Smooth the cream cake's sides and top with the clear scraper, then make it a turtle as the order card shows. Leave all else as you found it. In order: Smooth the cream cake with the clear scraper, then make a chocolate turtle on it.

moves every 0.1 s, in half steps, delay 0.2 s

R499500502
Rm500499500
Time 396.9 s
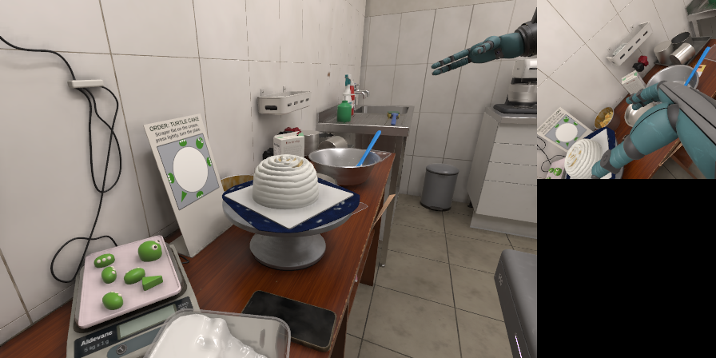C521 R597496404407526474481527594080t513490603i518589604m503590605e632479314

Ri498500500m500484499
Ri496500500m500463488
Ri496500500m501453468
Ri497500500m502464463
Rm501483472
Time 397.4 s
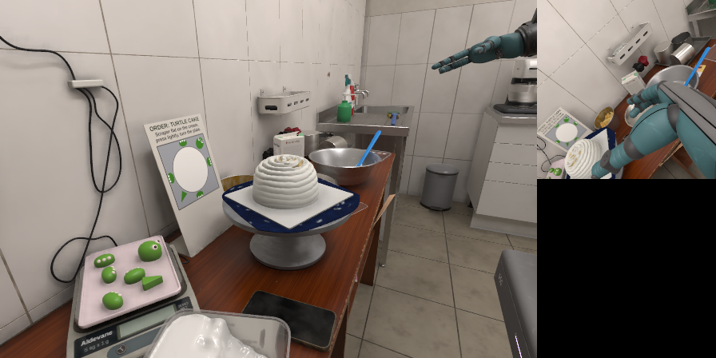C521 R597496404407526474481527594073t513490603i515589604m503563600e632479314

hold
Rm500498494
Rm500500496
R486506512501498496500t500506501i500495501
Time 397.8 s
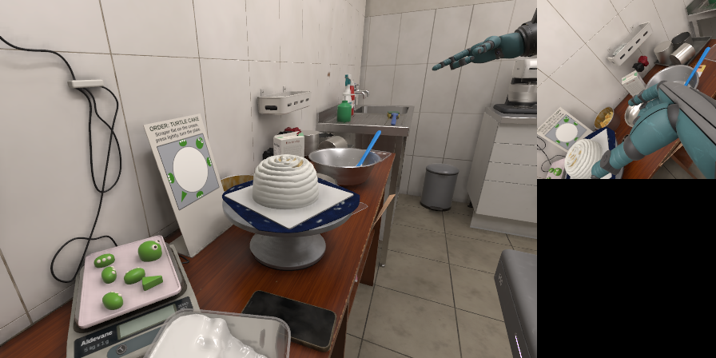C521 R597496404407526474481527594060t513490603i513589604m505537566e632479314

R467516528502494491500t500509500i499490498
R446544547503486482500t500512495i500488494
R433578560506476472500t500513488i500487486
R430612565508468466500t500511491i500493494
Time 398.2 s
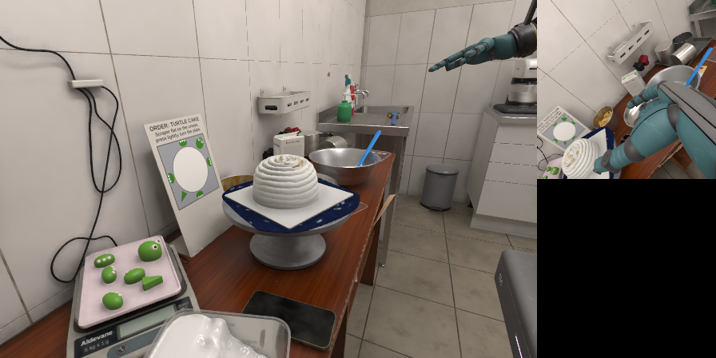C521 R594498407408529472480527594049t513496604i513580604m505537563e632479316

R431638563512464467500t500509499i500492499m501500498
R435652561516462472500t500500497i500499497m501500500
R438658561520462480500t500502497i500499499
R441658563522464487500t500509497i501492498m500500499
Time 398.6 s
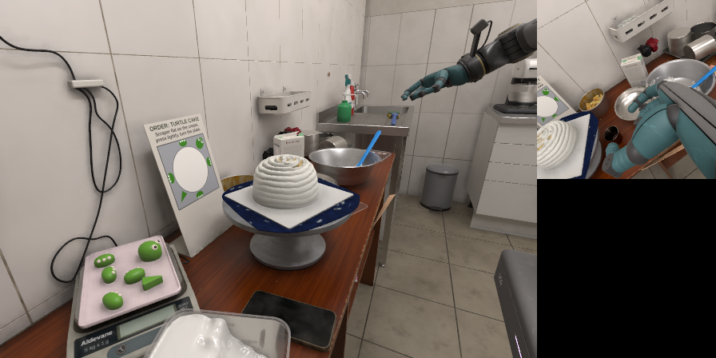C521 R583518417422547458467527591031t513510596i513569597m505537562e625477334

R441658566525466496500t500498498i500501497m499500500
R441656563526470502500t500501498i500500499
R442658559525476506500t501507496i501493495m500500499
R448656544522482507500t500498498i500503499m500500501
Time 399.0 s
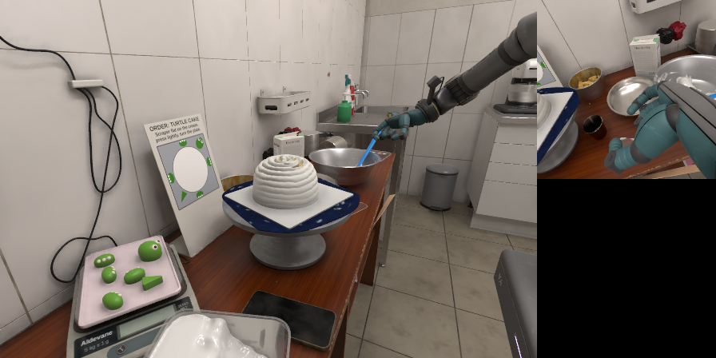C521 R573546428437558449449518584026t513512593i513566593m505537562e615484356

R454650528518488506500i499504499
R466628512514492505500i499507501
R477598501
R488560496
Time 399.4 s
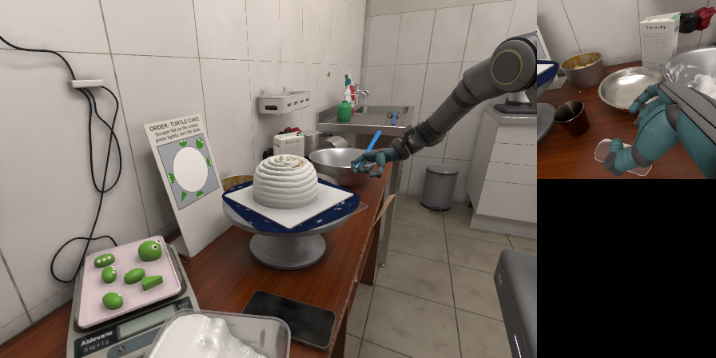C521 R564573435440562449439506579029t513511591i513568591m505537563e609498374

R494530495503500500500
hold
hold
hold
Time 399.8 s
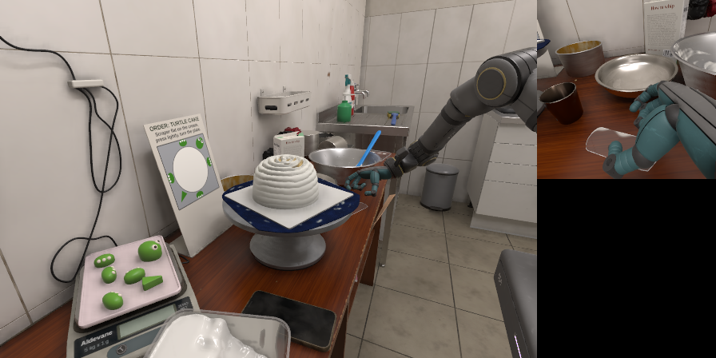C521 R562584434440563450438503578031t513510591i513569591m505537563e608505379

hold
hold
R503516502500502500500
R506534502
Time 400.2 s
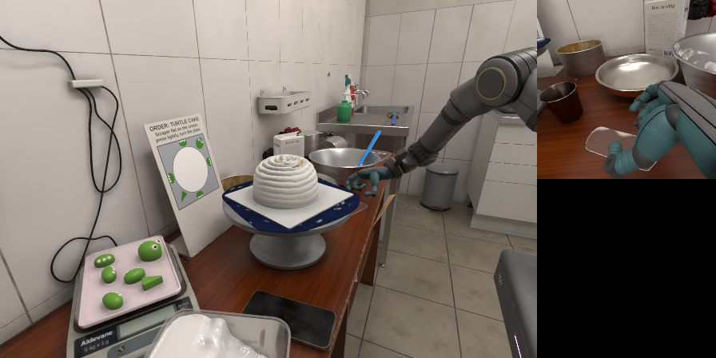C521 R562584434441563450438503578031t513510591i513569591m505537563e608505379

R506548502
R504550501500502500500
R500542500
R500532500
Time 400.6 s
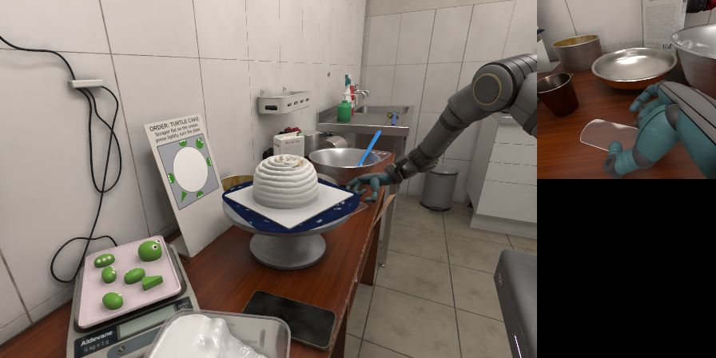C521 R563589435440563451438503579031t513510591i513569591m505537563e608508381

R500520500
R500512500
R500506500
hold
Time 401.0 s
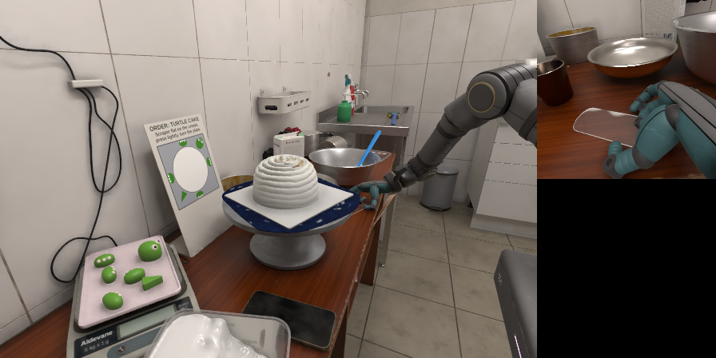C521 R563595435440563451439503579031t513510591i513569591m505537563e608511383

hold
Rt500503500i499497501
Rt501508500i500492501
Rt501512500i500488501
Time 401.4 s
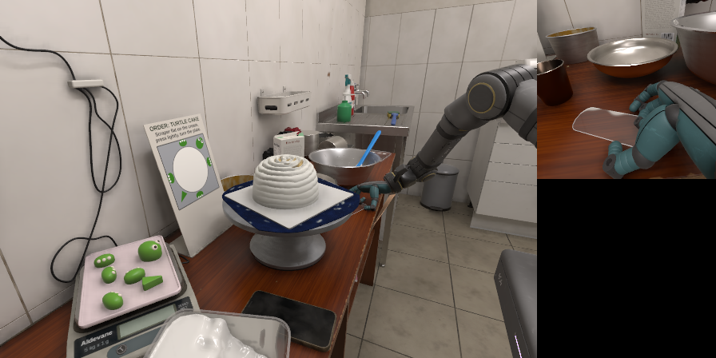C521 R563595435439563451439502579031t513510591i514569591m505537563e608512383

Rt500504500i499499500m500500499
Rt500503499i500498499m500500498
Rt500505498i500495498m500500497
hold
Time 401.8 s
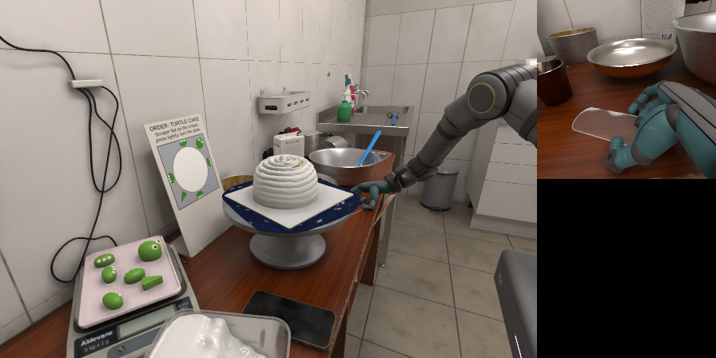C521 R563595435439563451439502579023t513515591i514564592m505537562e608512383

R500498500i500494499m500500497
R500492500t500506499
R500482500i500493499m500500497
R498468499t500505499i501494499
